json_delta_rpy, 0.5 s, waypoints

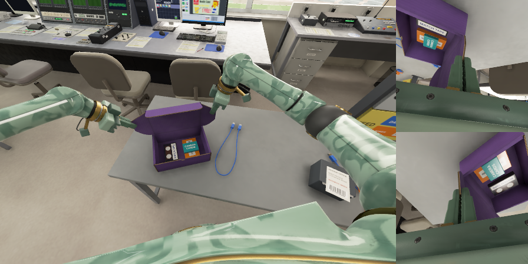R 546 -166 197, 11 26 -96, -92 39 0, 2. L 543 173 185, 16 -56 -81, 96 27 0, 2. Base. Head -11 53. Camera 126 -15 626, 59 -12 -80, -20 -98 0

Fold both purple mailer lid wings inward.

{"right": {"position": {"x": -19.1, "y": 13.0, "z": 0.8}, "rotation": {"roll": 0.0, "pitch": 0.2, "yaw": -21.8}, "grip": 0.00}, "left": {"position": {"x": -23.2, "y": -11.2, "z": -0.2}, "rotation": {"roll": -0.1, "pitch": 0.2, "yaw": 22.0}, "grip": 0.00}}
